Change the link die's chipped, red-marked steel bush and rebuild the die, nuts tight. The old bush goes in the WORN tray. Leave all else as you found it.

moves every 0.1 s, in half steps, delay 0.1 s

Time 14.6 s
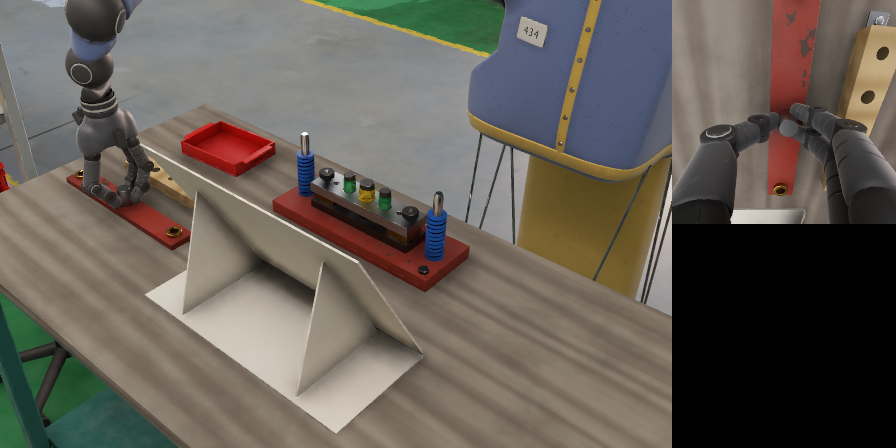C535 R398688546502600503568497574011t500484675i515517678m485517678e440566638

Rt500499500i500501500m500501500
Rt500498500i500502500m500502500
Rt500497500i500503500m500503500
Rt500496500i500503500m500503500
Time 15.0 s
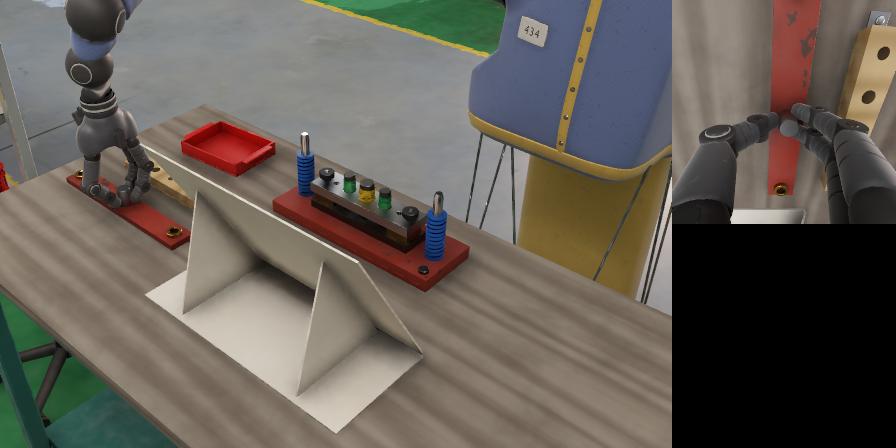C535 R398688546502600503568497574015t500482676i515520678m485520678e440566638

Rt500492501i500506500m500507500
Rt500492501i500506500m500507500
Ri500506500m500507500
Ri500505500m500505500
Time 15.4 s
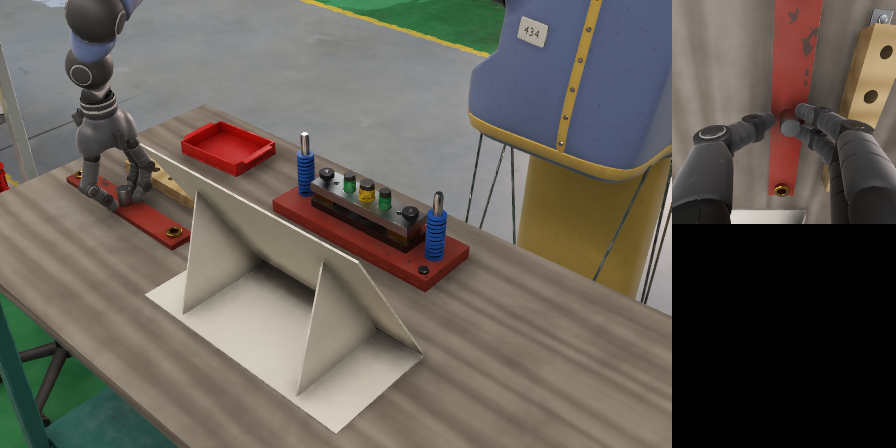C535 R398689545502600503568497574027t500475676i515525678m485525678e440567638

Rm500504500
hold
R503496503
R503482503i500501501m500500501
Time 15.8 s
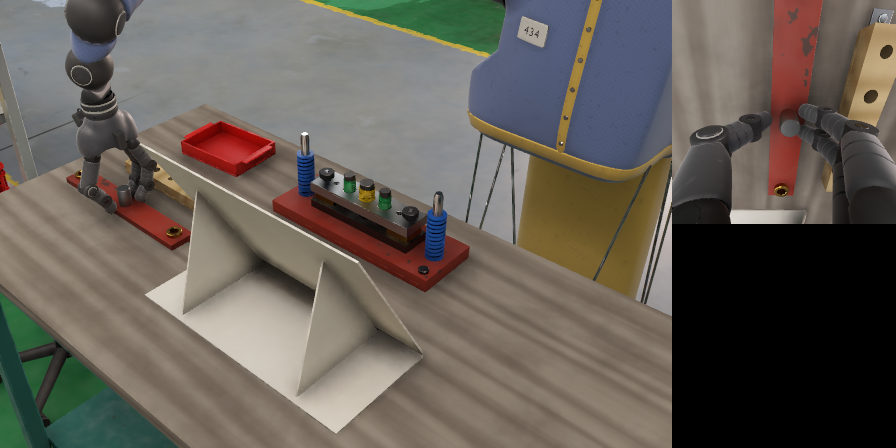C535 R398689546502600503568497574034t500473677i515529678m485530677e440567638

R503462500i500500501m500499501e504486498
R507440498i500498500m500497500e508472497
R516428498i500497500m500497500
R534422499
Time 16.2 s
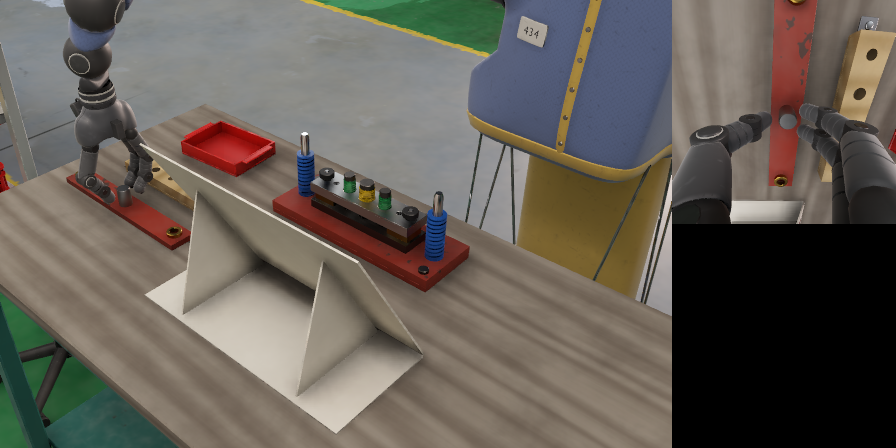C535 R399680546502600502568497574034t500473677i515529678m485529678e442561640

R557418501
R574420501500500500500m500499500
R582426498e516466521
R588432497
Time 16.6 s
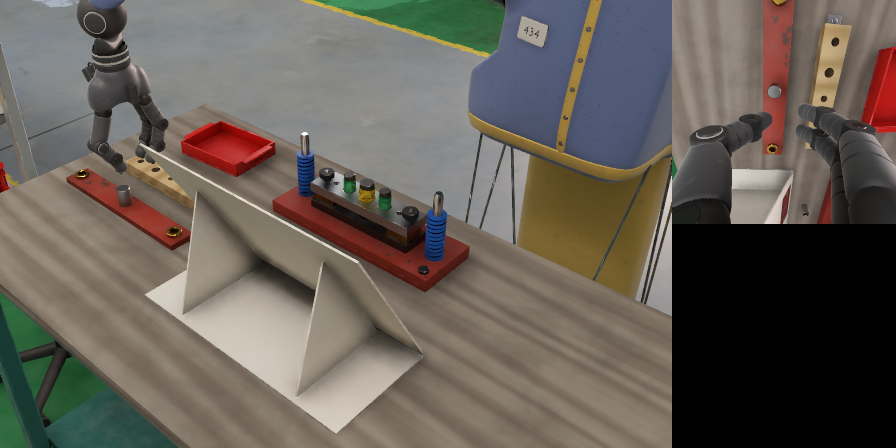C535 R411664546501600502568498574032t500473677i515527678m485527678e445553646

R592436499e516466518
R595442501500500500500e524450515
R596446500e526450511
R602450500e520466511
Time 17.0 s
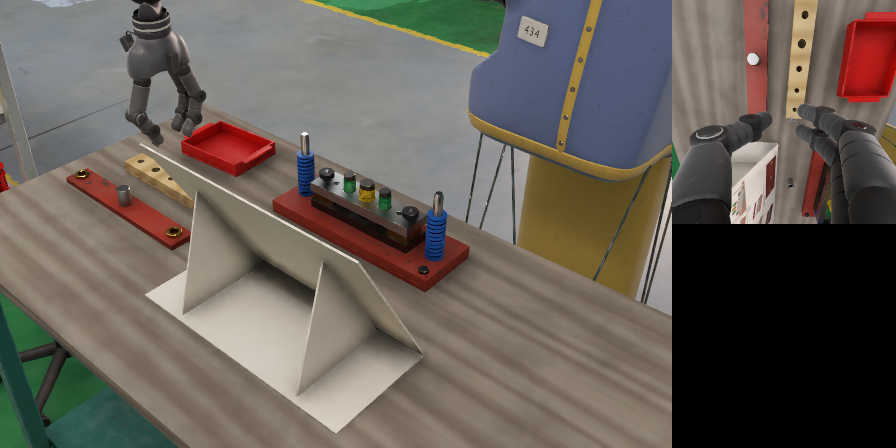C535 R430651546500600501568499574032t500473677i515527678m485527678e451543650

R603454498e513478510
R605462500e513476507
R605468500500500497500e526456502
R609476498e527456498
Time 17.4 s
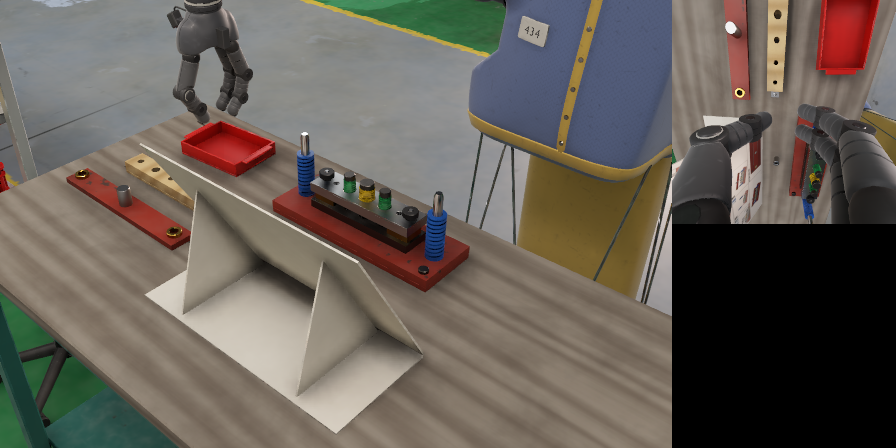C535 R452642546500600501568500574032t500473677i515527678m485527678e455535652

R612484498e515474495
R609500498499500499500e505492491
R605518500e498500484
R596540500e491510475
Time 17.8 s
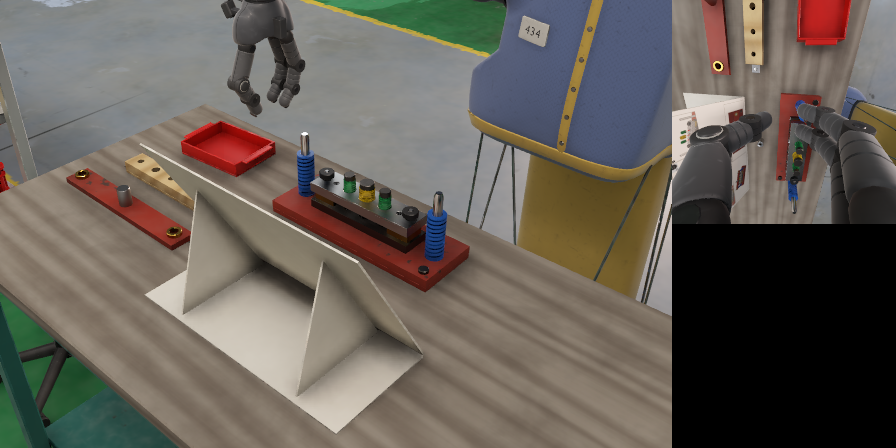C535 R475641545499600500568501574032t500473677i515527678m485527678e458530649

R583560499e483520468
R565580498e475534463
R545590499499500499500
R524586501e462562473
